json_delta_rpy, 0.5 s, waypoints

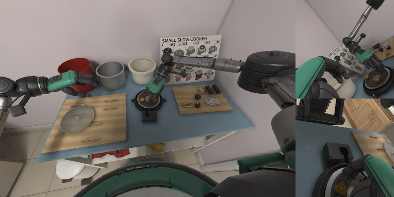R 452 -121 52, 0 0 -100, -66 75 0, 29, tips 15 25 125, 24 69 126, 7 69 125, -10 40 66, -21 39 60. L 426 175 198, 20 -55 -81, -27 77 -58, 46, tips 15 -16 125, 24 -77 125, 6 -77 125, -10 -40 66, -21 -39 60. Base. Head -9 48. Camera 102 -13 512, 61 -10 -79, -16 -99 1

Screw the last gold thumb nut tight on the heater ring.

{"right": {"position": {"x": -0.2, "y": 0.7, "z": -1.0}, "rotation": {"roll": -0.4, "pitch": 0.1, "yaw": -1.3}, "grip": 0.05, "thumb": {"thumb_x": 0.1, "thumb_y": 5.6, "thumb_z": 0.1}, "index": {"index_x": 0.0, "index_y": -6.9, "index_z": 0.0}, "middle": {"middle_x": 0.0, "middle_y": -4.9, "middle_z": 0.2}, "little": {"little_x": 0.2, "little_y": 0.0, "little_z": 0.1}}, "left": {"position": {"x": 0.4, "y": 0.9, "z": -0.3}, "thumb": {"thumb_x": -0.2, "thumb_y": 1.2, "thumb_z": 0.0}, "index": {"index_x": 0.0, "index_y": 0.8, "index_z": 0.0}, "middle": {"middle_x": 0.0, "middle_y": 0.8, "middle_z": 0.0}, "ring": {"ring_x": 0.0, "ring_y": 0.0, "ring_z": -0.2}, "little": {"little_x": 0.2, "little_y": 0.0, "little_z": 0.1}}, "base": {"forward": 0.8, "left": 0.0, "turn_left": 0.0}}
